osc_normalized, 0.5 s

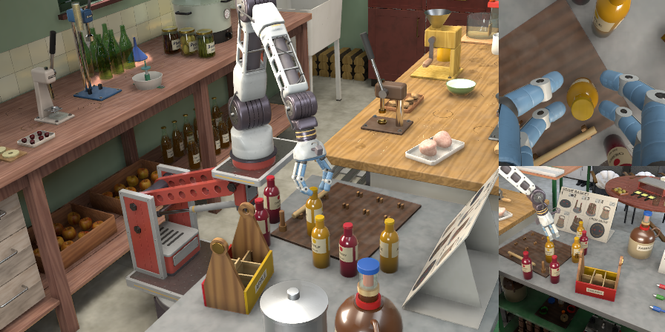R 692 -290 180, 25 -19 -95, -61 -79 0, 37, tips 18 -26 147, 18 27 147, -18 26 146, -18 -27 146. Base. Camera 1475 -1805 1110, -50 75 -44, 85 52 -8

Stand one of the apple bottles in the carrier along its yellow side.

[0.001, 0.001, -0.073, 0.000, 0.000, 0.000, 0.77, 0.000, 0.060, 0.000, 0.000, -0.059, 0.001, 0.000, -0.047, 0.002, 0.000, 0.048, 0.001, 0.000, 0.000, 0.000]
